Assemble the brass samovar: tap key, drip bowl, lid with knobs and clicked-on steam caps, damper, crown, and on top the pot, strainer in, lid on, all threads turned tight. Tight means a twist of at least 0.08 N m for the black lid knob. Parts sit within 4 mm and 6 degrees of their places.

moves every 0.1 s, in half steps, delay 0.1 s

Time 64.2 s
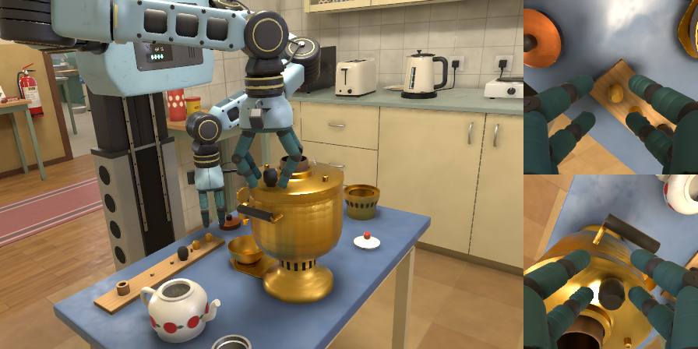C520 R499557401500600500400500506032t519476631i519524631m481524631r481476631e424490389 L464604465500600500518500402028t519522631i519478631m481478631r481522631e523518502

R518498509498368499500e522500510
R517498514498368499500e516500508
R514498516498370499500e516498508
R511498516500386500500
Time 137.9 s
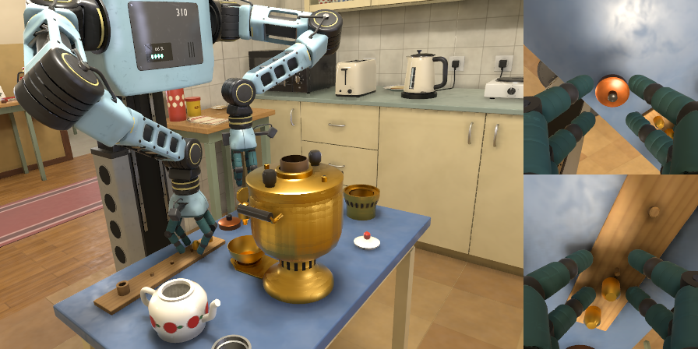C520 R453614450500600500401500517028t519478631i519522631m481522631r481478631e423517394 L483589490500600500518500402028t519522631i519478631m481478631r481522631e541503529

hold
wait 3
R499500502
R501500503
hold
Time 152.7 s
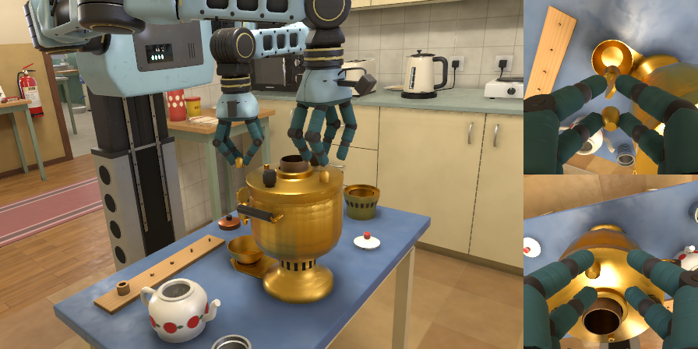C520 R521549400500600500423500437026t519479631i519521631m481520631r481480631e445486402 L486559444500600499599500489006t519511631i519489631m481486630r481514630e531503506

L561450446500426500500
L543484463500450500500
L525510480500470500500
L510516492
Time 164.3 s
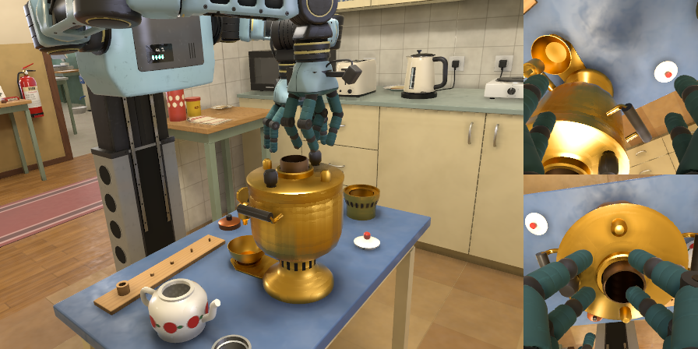C520 R518546418501600499429500429028t519478631i519522631m481522631r481478631e444484401 L516558457500600499594500533103t519560631i519441631m481440631r481559631e541501527

R412516627502470501500 L595580589
R411534624502470501500e497498498 L596582587503498499500
R414552620502468504500 L595582585
R415568614502468504500 L594582584
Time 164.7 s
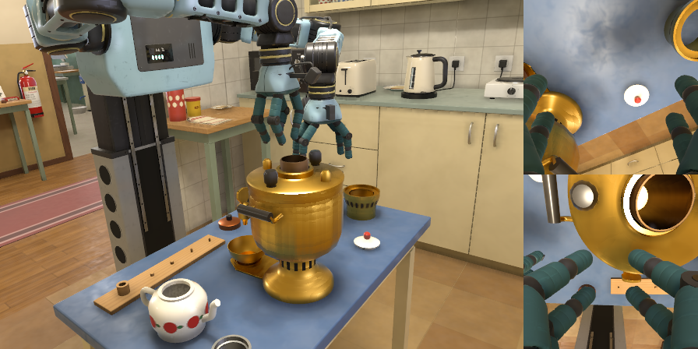C520 R504550439501600499443500418028t519478631i519522631m481522631r481478631e440482398 L533572472500600500594500533104t519560631i519440631m481440631r481560631e542505545

R419582605503468502500 L592582583
R422596600503466502500 L591578580501498498500e489504550
R426604590502466501500 L582570572
R428608587502466501500 L572562562
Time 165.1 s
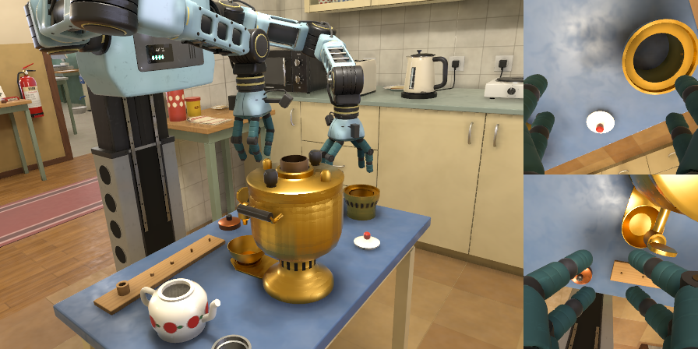C520 R491564457500600499460500408028t519478631i519522631m481522631r481478631e443486400 L549587486499600501594501534104t519560631i519440631m481440631r481560631e540507557

R431612582503466499500 L554548549
R431614579503466499500 L540536535
R432612577501468498500 L523520520
R433608576501468498500 L510508511
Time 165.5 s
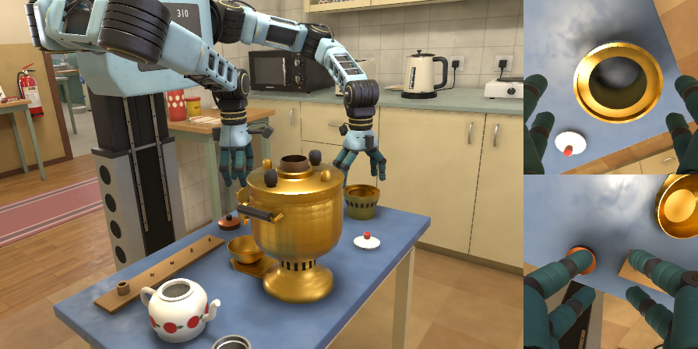C520 R479584472500600500479500402028t519478631i519522631m481522631r481478631e450497407 L559595494499600501594500534104t519560631i519440631m481440631r481560631e539508560

R436596571501472498500
R441580562501476498500
R453560551501482498500
R464544538501486498500
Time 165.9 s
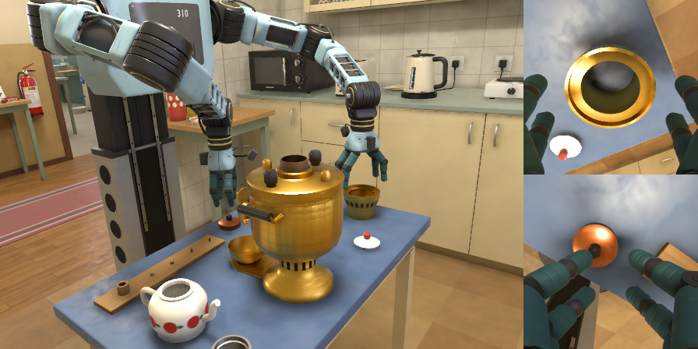C520 R469600484500600500495500400028t519478631i519522631m481522631r481478631e455508417 L560596495500600501594500534104t519560631i519440631m481440631r481560631e539509561

R476526523
R488512511500496500500
R495502504502498501500
hold
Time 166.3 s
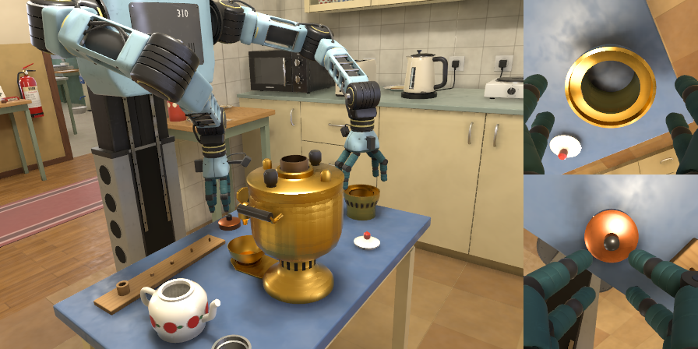C520 R466605488501600500500500400028t519478631i519522631m481522631r481478631e456513421 L560596495500600501594500534104t519560631i519440631m481440631r481560631e539509561

hold
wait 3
R497500498 L497498498
hold
hold
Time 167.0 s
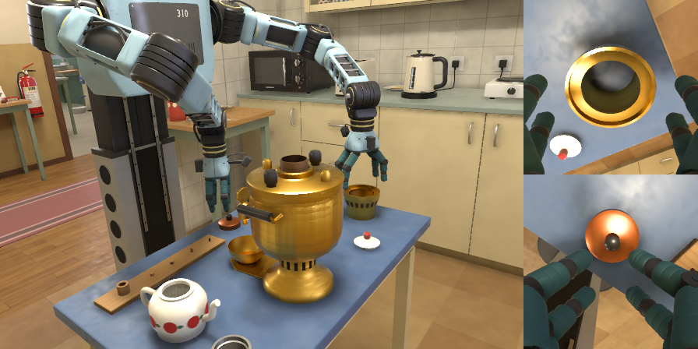C520 R466605488500600500500500400028t519478631i519522631m481522631r481478631e456513421 L560596495500600501594500534104t519560631i519440631m481440631r481560631e539509561

R498500499
L498498499
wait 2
R498518499
R500538500498500499500
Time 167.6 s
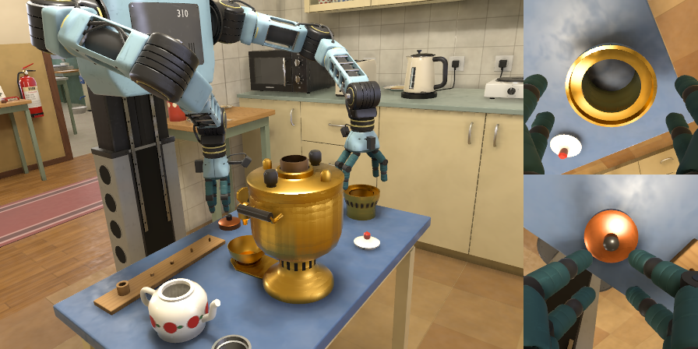C520 R466605487500600500500500400028t519478631i519522631m481522631r481478631e456513421 L560596494500600501594500534104t519560631i519440631m481440631r481560631e539509560

R500546500
R498542499
R498526499e491524504
R498514499
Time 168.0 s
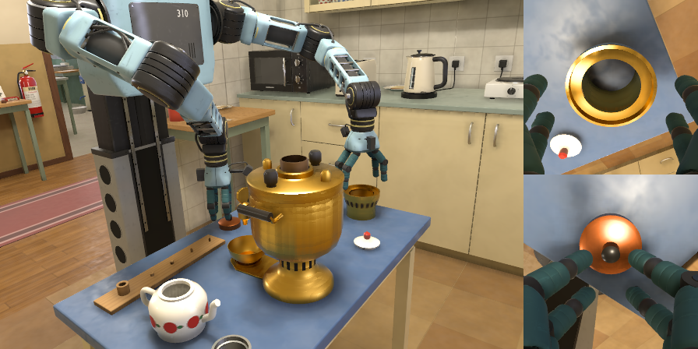C520 R466612487500600500500500400028t519478631i519522631m481522631r481478631e456517423 L560596494500600501594500534104t519560631i519440631m481440631r481560631e539509560

R498504499
hold
hold
Rt500507500i500494500m500494500r500506500
Rt500504499i500497499m500498499r500502499
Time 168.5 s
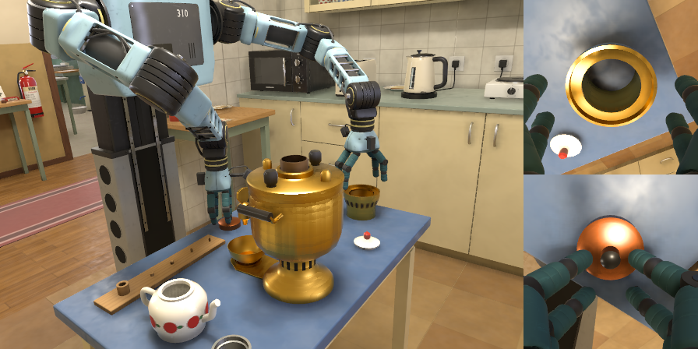C520 R466614487500600500500500400028t519478631i519522631m481522631r481478631e454519423 L560596494500600501594500534104t519560631i519440631m481440631r481560631e539509560

Rt500506498i500491497m500491497r500509497
Rt500505500i500495500m500495500r500505500
Rt500503501i500497501m500497501r500503501
Rt500503501i500501502m500498502r500502502
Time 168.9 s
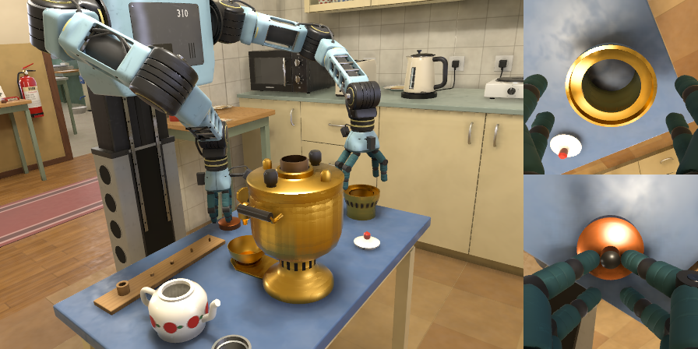C520 R466614487500600500500500400015t519484630i519515630m481515630r481485630e454519423 L560596494500600501594500534104t519560631i519440631m481440631r481560631e539509560

Rt500498500i500503501m500497501r500503501
Rt500502499i500498499m500498499r500502499
Rt500507497i500489496m500492496r500508496
Rt500513496i500481493m500485493r500515493
Rt500514494i500480491m500483492r500517492
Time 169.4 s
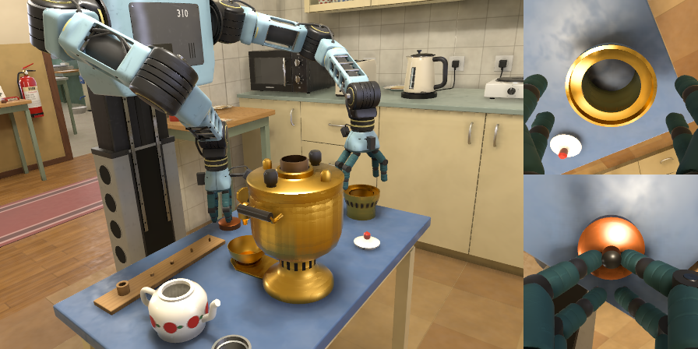C520 R466614487500600500500500400011t519487631i519515631m481509629r481491629e454519423 L560596494500600501594500534104t519560631i519440631m481440631r481560631e539509560

Rt500513495m500488494r500512494
hold
Ri500480491
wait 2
R500474496
R509448487
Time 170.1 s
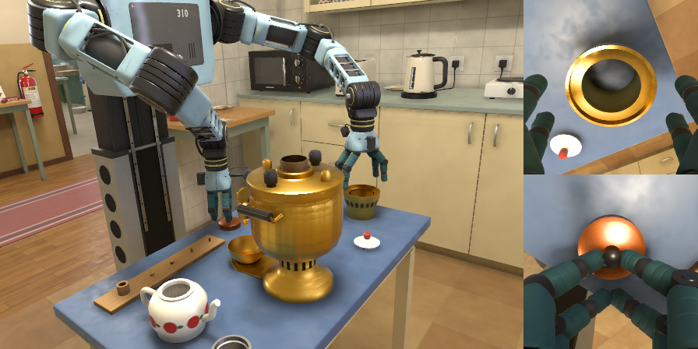C520 R466614487500600500500500400010t519488630i519514631m481505628r481494628e454519423 L560596494500600501594500534104t519560631i519440631m481440631r481560631e539509560

R523418465
R542398441
R553386425
R557378418501498503500
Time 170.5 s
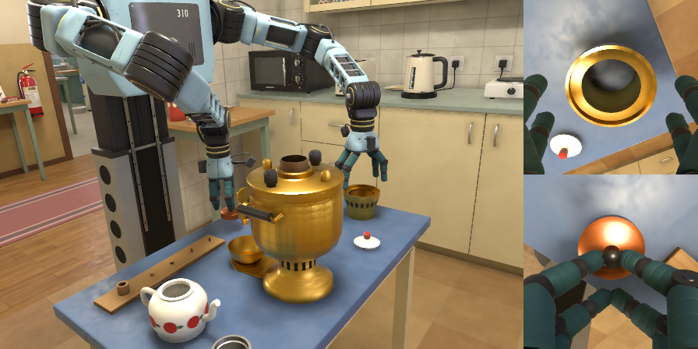C520 R470602482501600500500500400010t519488630i519514631m481505628r481494628e454511417 L560596494500600501594500534104t519560631i519440631m481440631r481560631e539509560

R555372417
R552366419
R549364420
R549364420498500499500
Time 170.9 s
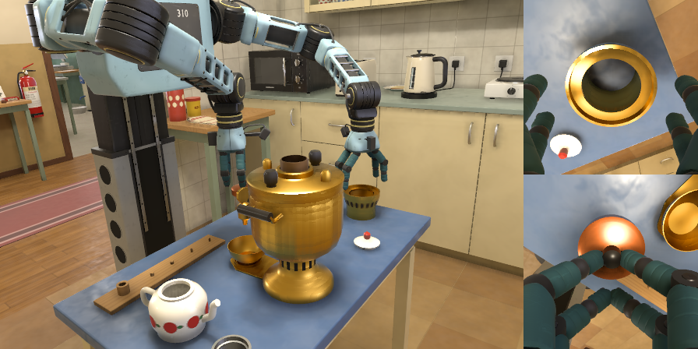C520 R479580468500600500501500400010t519488630i519514631m481505628r481494628e448495405 L560596494500600501594500534104t519560631i519440631m481440631r481560631e539509560

R549368415
R551374409
R554386397
R559400386
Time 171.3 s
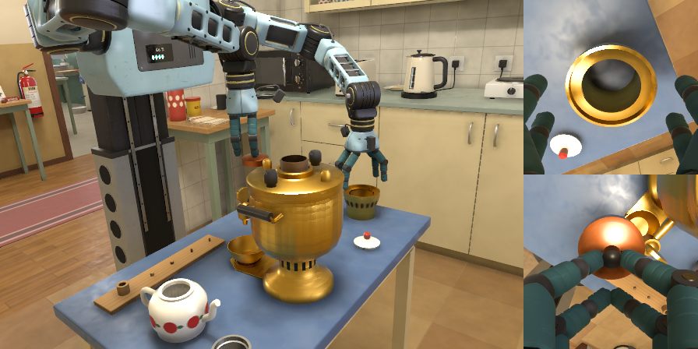C520 R488558453501600500501500400010t519488630i519514631m481505628r481494628e439483398 L560596494500600501594500534104t519560631i519440631m481440631r481560631e539509560

R561422378
R561446375
R554470382500500500500e495498497
R545490400e500500500
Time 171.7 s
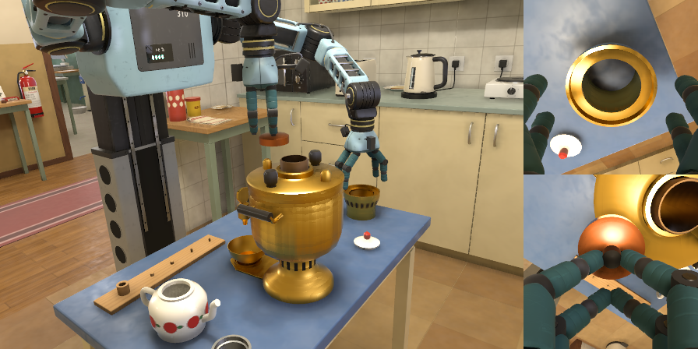C520 R499543433500600500501500400010t519488630i519514631m481505628r481494628e433479394 L560596494500600501594500534104t519560631i519440631m481440631r481560631e539509560

R531510429e506508502
R517524459
R506522480
R500514493
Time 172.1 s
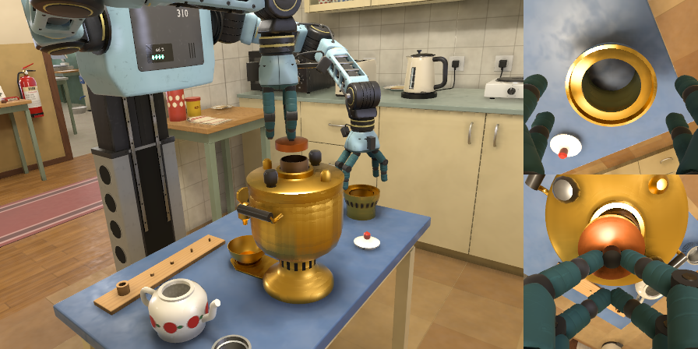C520 R505544419500600501501501400010t519488630i519514631m481505628r481494628e433480394 L560596494500600501594500534104t519560631i519440631m481440631r481560631e539509561

hold
hold
hold
hold
R497502501
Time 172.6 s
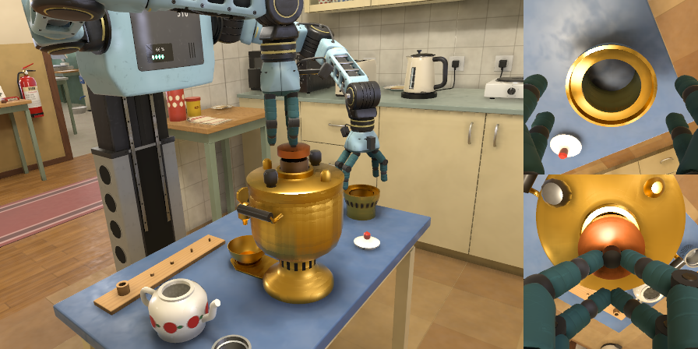C520 R505546418500600500501500400010t519488630i519514631m481505628r481494628e433481394 L560596494500600501594500534104t519560631i519440631m481440631r481560631e539509560

R499506502
R499510502
R497512501
R497512501
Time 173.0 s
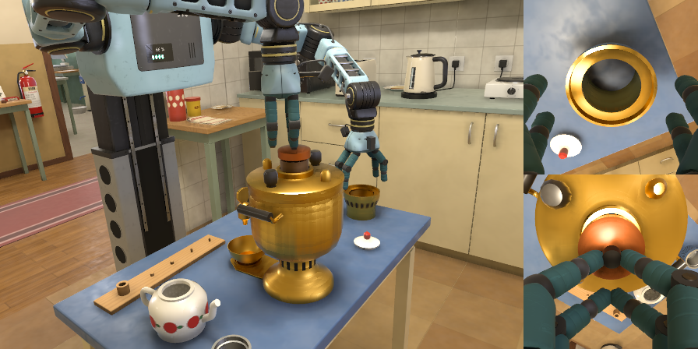C520 R506547419500600500501500400010t519488630i519514631m481505628r481494628e434481394 L560596494500600501594500534104t519560631i519440631m481440631r481560631e539509560

R496510500
R497510501
R497512501
R497512501
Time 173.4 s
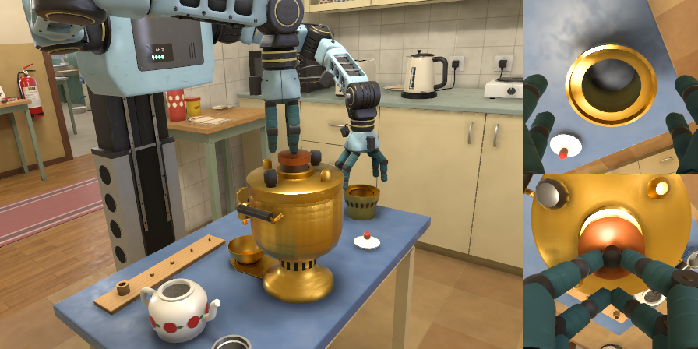C520 R506549419500600500501500400010t519488630i519514631m481505628r481494628e434482394 L560596494500600501594500534104t519560631i519440631m481440631r481560631e539509560

R497512501
R497510501
R497510501
R497498501
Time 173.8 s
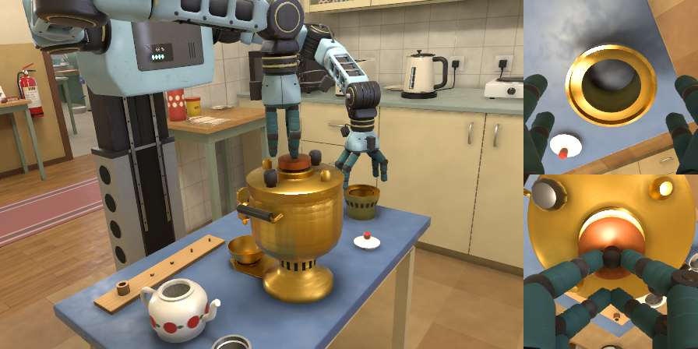C520 R506551419500600500501500400010t519488630i519514631m481505628r481494628e434483394 L560596494500600501594500534104t519560631i519440631m481440631r481560631e539509560

hold
hold
hold
hold
hold
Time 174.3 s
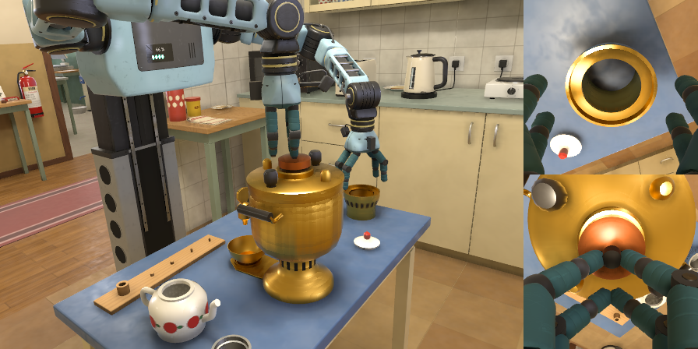C520 R506551419500600500501500400010t519488630i519514631m481505628r481494628e434483394 L560596494500600501594500534104t519560631i519440631m481440631r481560631e539509560

Rt500511495i500482492m500490495r500510495
Rt500505498i500492497m500496498r500504498
Rt500499500i500501500m500501500r500499500
R496500500t500497500i500503500m500503500r500497500
Rt500496500i500504500m500504500r500496500
Rt500493500i500506500m500509501r500491501
Ri500504500m500510502r500490502
Ri500502500m500509502r500491502
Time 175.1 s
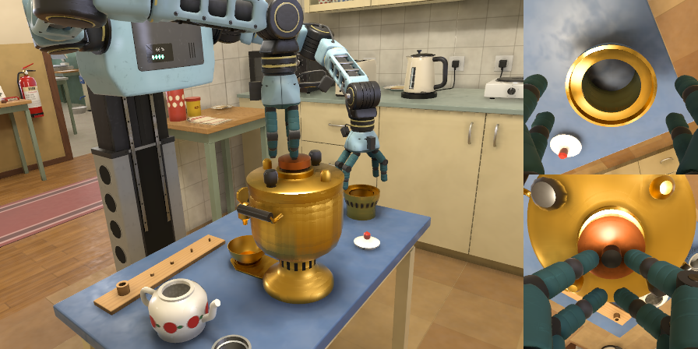C520 R506551419500600500501500400022t519482631i519520631m481512629r481487629e434483394 L560596494500600501594500534104t519560631i519440631m481440631r481560631e539509560

R498498499m500506502r500494502
R498486499m500504501
R497468501
R497456501
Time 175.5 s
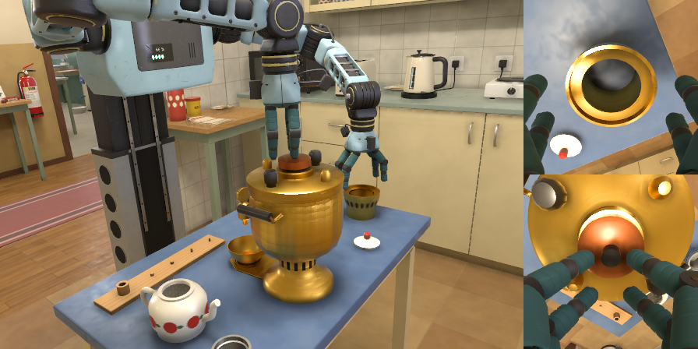C520 R506550419500600500501500400025t519479631i519521631m481519631r481480631e434483394 L560596494500600501594500534104t519560631i519440631m481440631r481560631e539509560

R497452501r500499500
R497462501
hold
hold
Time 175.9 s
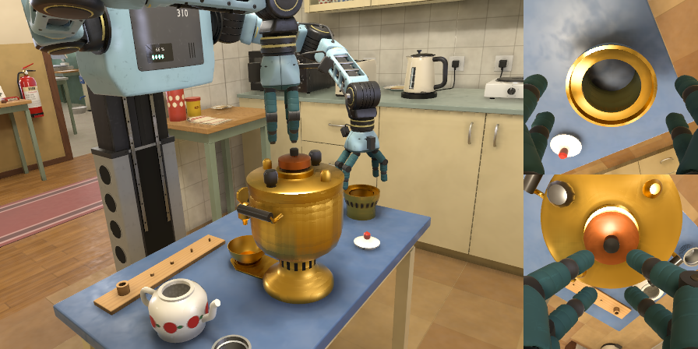C520 R506543419500600500501500400025t519479631i519521631m481520631r481480631e433480394 L560596494500600501594500534104t519560631i519440631m481440631r481560631e539509560

hold
hold
R475506494t500491500i500509500m500510500r500491500 L499518497
R453514484500502500500t500479500i500521500m500521500r500479500 L500538496
R420528473500504500500t500469500i500532500m500532500r500469500 L500548496498500499500
